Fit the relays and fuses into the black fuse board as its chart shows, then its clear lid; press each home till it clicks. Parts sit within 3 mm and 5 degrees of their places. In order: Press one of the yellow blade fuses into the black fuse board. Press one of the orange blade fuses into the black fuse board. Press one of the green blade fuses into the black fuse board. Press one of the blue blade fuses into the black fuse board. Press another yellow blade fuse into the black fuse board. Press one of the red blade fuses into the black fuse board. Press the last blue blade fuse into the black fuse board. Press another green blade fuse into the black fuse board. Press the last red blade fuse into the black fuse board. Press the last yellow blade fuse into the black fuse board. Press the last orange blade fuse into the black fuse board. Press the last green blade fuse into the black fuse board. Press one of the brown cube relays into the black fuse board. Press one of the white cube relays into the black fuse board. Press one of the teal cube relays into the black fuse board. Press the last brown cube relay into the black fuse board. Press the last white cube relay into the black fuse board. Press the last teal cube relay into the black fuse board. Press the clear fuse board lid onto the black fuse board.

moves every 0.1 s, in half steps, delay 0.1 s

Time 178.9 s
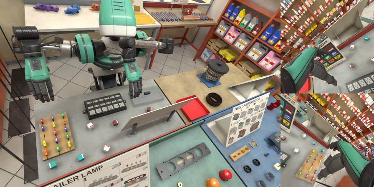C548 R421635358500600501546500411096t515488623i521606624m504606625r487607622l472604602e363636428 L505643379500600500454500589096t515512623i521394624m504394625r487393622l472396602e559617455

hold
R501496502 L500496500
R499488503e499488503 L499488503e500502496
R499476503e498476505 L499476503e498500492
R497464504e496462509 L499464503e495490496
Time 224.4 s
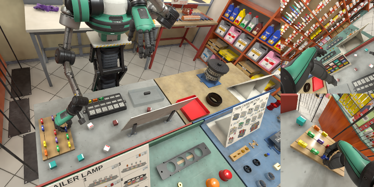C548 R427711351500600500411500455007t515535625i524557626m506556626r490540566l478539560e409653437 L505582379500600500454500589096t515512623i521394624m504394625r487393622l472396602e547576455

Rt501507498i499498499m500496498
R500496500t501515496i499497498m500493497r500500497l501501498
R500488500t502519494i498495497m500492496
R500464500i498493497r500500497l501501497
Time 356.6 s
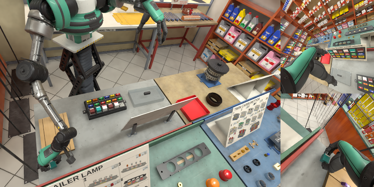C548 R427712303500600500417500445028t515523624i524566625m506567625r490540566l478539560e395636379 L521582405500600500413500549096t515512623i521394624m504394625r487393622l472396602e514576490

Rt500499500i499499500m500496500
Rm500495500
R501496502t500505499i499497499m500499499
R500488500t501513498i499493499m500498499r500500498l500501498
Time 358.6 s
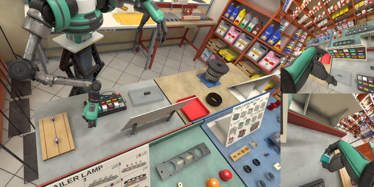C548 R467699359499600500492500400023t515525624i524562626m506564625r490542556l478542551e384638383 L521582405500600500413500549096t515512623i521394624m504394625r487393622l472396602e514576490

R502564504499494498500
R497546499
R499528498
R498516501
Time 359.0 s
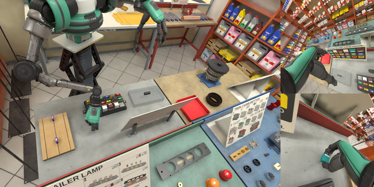C548 R468711360500600500496500400023t515525624i524562626m506564625r490542556l478542551e386642387 L521582405500600500413500549096t515512623i521394624m504394625r487393622l472396602e514576490

hold
R498504501t504519495r499501499
hold
hold
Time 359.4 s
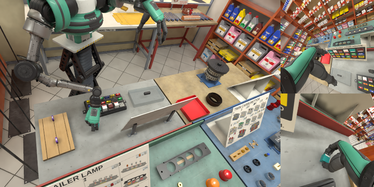C548 R468712360500600499496499400023t515525624i524562625m506563625r490543556l478542551e386643387 L520582405500600500413500549096t515512623i521394624m504394625r487393622l472396602e514576490

Rt502509498i499495499m500496499
Rt499500500i500499500m500499500
Rt500499500i500501500m500501500r501500500
Rt500499500i500502500m500502500
Rt500499500i500502500m500503500
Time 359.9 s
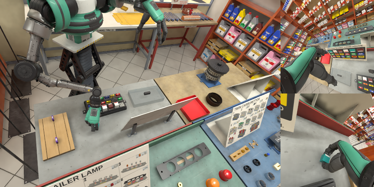C548 R468712360500600499496499400026t514523625i524564626m507564625r490543556l478542551e386643387 L521582405500600500413500549096t515512623i521394624m504394625r487393622l472396602e514576490

Rt500498500i500503500m500503500
Rt500493500i500511500m500509500r500498504l501498502
Rt501491500i500513500m500511500l500499503
Rt501495500r500498504l500498505
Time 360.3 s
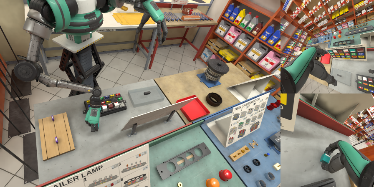C548 R468712360500600500496500400038t514518625i524572626m507572625r491541558l478541552e386643387 L521582405500600500413500549096t515512623i521394624m504394625r487393622l472396602e514576490

Rr499499505
Rl500500503
Rm500501500r500501503l501500502
R500498500r500500502
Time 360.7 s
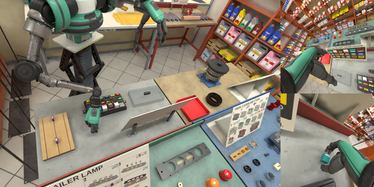C548 R468712360500600500496500400048t515515625i524578626m507578625r490540563l478540557e386643387 L521582405500600500413500549096t515512623i521394624m504394625r487393622l472396602e514576490

R500494500r500500502l500500501
R500488500l500500501
R500484500
R500480500500486500500
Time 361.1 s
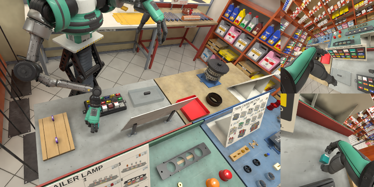C548 R468711360500600499496499400048t515515625i524578626m507578625r490540566l478540559e386643387 L521582405500600500413500549096t515512623i521394624m504394625r487393622l472396602e514576490

R500478500500462500500l501499501
R499480498501436502500e456442460
R500488500501418502500e451424451
R500494500502406499500
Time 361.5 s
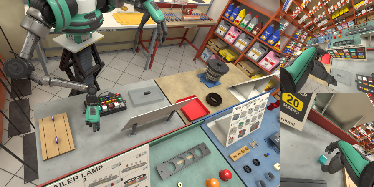C548 R468707360499600499527500404048t515515625i524578626m507578625r490540566l479539560e380636383 L521582405500600500413500549096t515512623i521394624m504394625r487393622l472396602e514576490

R500498500502402499500
R498496501502402499500
R498496501502404499500
R500496500502414499500
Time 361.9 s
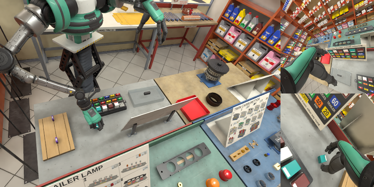C548 R468707360499600500582500443048t515515625i524578626m507578625r490540566l479539560e373620374 L520582405500600500413500549096t515512623i521394624m504394625r487393622l472396602e514576490

R501496497502434499500
R500496496502448499500
R500496496500454500500
R501496497499454498500
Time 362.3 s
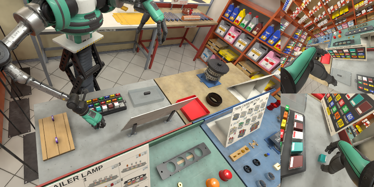C548 R468706360499600500599501487048t515515625i524578626m507578625r490540566l479539560e375611370 L521582405500600500413500549096t515512623i521394624m504394625r487393622l472396602e514576490

R502498499500452500500
R500498500500452500500
R501498502502450499500
R501498502502444499500
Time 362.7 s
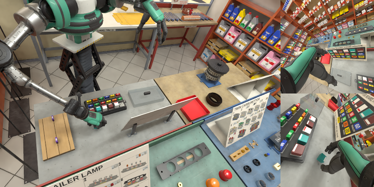C548 R468706360499600499598501520048t515515625i524578626m507578625r490540566l479539560e377610368 L521582405500600500413500549096t515512623i521394624m504394625r487393622l472396602e514576490

R501498502500428500500e534528500
R501498502500412500500
R503496501501402502500
R501496502501402502500
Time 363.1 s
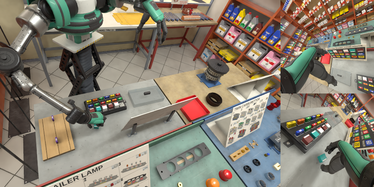C548 R468705360500600500567500574048t515515625i524578626m507578625r490540566l479539560e387618369 L520582405500600500413500549096t515512623i521394624m504394625r487393622l472396602e514576490

R501498502501402502500
R501496502499410503500
R505490504499434503500
R506488506499460503500
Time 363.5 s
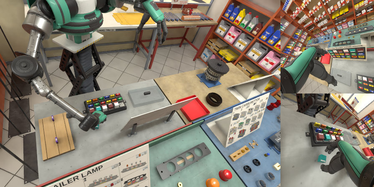C548 R469704361501600500517499599048t515515625i524578626m507578625r490540566l479539560e399623370 L521582405500600500413500549096t515512623i521394624m504394625r487393622l472396602e514576490

R502494504499482503500
R500498500498494501500
hold
hold
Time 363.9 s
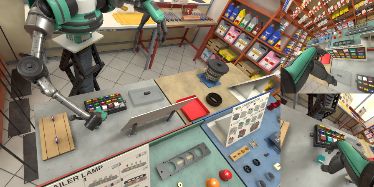C548 R469703361500600500505500600048t515515625i524578626m507578625r490540566l479539560e404623370 L521582405500600500413500549096t515512623i521394624m504394625r487393622l472396602e514576490

hold
R499512503500494500500t500501500i500498500m500499500
R497526506500488500500t500505500i500494500m500495500
R497534506500490500500
R497534504500494500500t500505500i500494500m500495500
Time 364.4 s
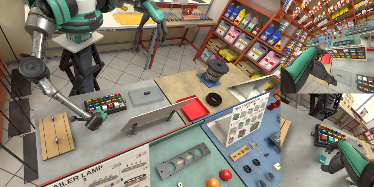C548 R469707362500600500499500600042t515518625i524574626m507575625r490540566l479539560e406625372 L521582405500600500413500549096t515512623i521394624m504394625r487393622l472396602e514576490

R498526501t500505500i500493500m500495500
R500516500i500493500m500495500
R500506500t500504500i500493500m500495500
R500502500t500505500i500493500m500495500
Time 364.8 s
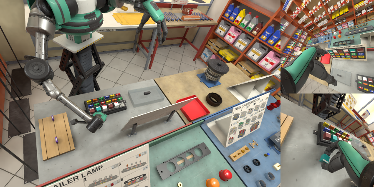C548 R469712362500600500498500600030t515523625i524566626m507569625r490540566l479539560e409627373 L521582405500600500413500549096t515512623i521394624m504394625r487393622l472396602e514576490

Rt500505500i500493500m500495500
Rt500500499i500498499m500495500
Rm500498500
Rt501510498i499493498m500498499l500500499
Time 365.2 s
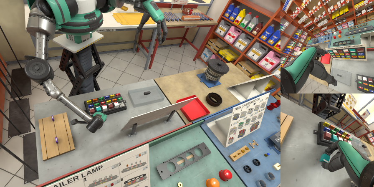C548 R469712362500600500498500600025t515523625i524563627m507564626r490540566l479539560e409627373 L521582405500600500413500549096t515512623i521394624m504394625r487393622l472396602e514576490

R500496500t501518497i498490498m499496498r500500497l500500498
R500486500t502522495i498488497m499493497l501500497e496488493
R500462500r500500497
R502436504500506500500r500500497l501501497
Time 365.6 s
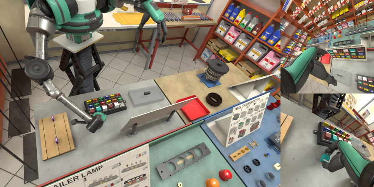C548 R469711362500600500498500600023t514525625i524563626m506564625r490540564l479539558e408626372 L521582405500600500413500549096t515512623i521394624m504394625r487393622l472396602e514576490

R510422515500534500500r500500497
R520422525500566500500r500500497l500500498
R530444539500588500500r500501497l500500498
R537470548502596499500e429464490
